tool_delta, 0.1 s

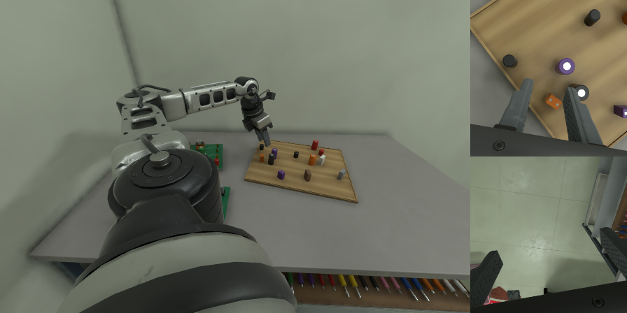R 358 33 -178, 0 100 0, -31 0 95, 110. L 107 319 595, 36 92 17, 41 0 -91, 35. Base. Head 72 33. Camera 406, 0 55 84, 100 0 0

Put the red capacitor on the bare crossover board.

R500500500 L561509527507501485500
